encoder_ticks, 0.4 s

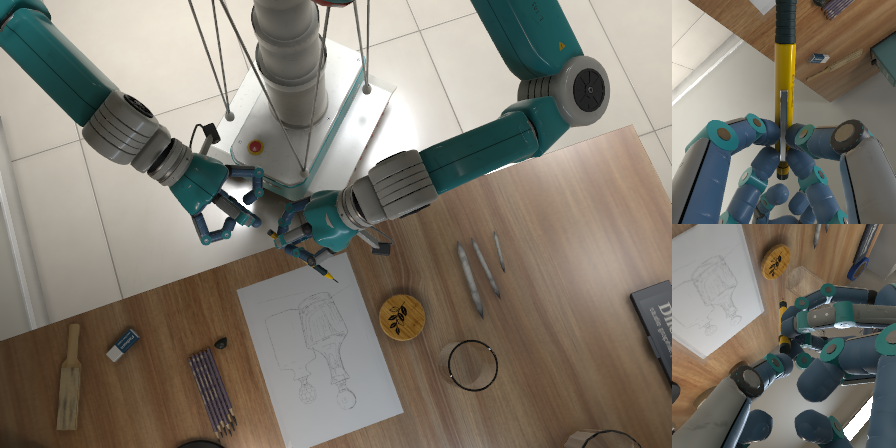R joints 77 7 -66 67 88 -40 -8, 473 219 244, 7 80 -60, 27 56 78, 7, tips 0 -1 124, 19 0 91, 0 19 91, -19 0 91. L joints 18 58 -14 117 -106 60 87, 474 272 215, 49 -55 -67, 67 74 -12, 10, tips 0 10 121, 13 0 122, 0 -13 122, -11 0 122. Torso joints 473. Camera 582 402 1027, -19 -9 -98, -43 90 0
2924,2126,1299,2807,3050,1589,1956,7,0,-1,124,19,0,91,0,19,91,-19,0,91,2256,2706,1886,3375,845,2732,3033,10,0,10,121,13,0,122,0,-13,122,-11,0,122,473

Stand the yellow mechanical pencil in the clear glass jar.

2924,2132,1301,2815,3050,1587,1959,6,0,0,124,20,0,91,0,19,91,-20,0,91,2255,2706,1886,3375,845,2732,3033,0,0,1,116,-3,0,112,0,3,112,5,0,112,473
